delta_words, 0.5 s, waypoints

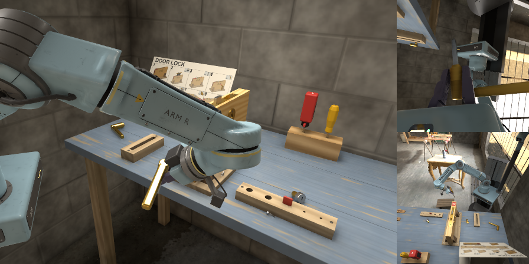R -60 327 467, -68 64 36, -21 29 -93, 23. Base. Camera 486, 2 42 91, 100 -5 0

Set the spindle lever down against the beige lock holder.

R left 91 down 18 away 118 ccw 17 tipright 3 close 23 B500500500
